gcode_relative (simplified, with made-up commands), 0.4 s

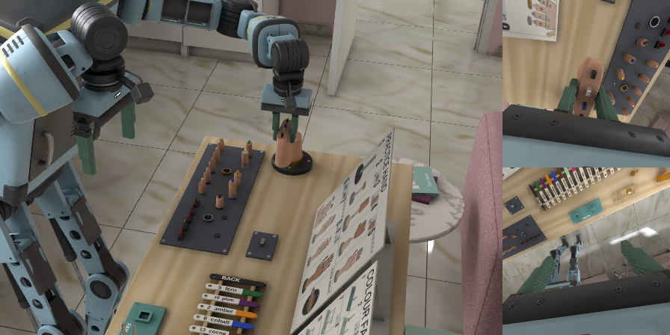R 401 -321 430, 0 0 -100, 0 -100 0, 110. L 510 239 174, 0 -1 -100, -98 -19 0, 29. Base. Camera 1004 -1190 1100, -31 77 -56, 92 39 3

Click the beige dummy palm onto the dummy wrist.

T2 G91 G1 X-14.0 Y87.2 Z20.3 A0.0 B0.0 C0.0 S0.3
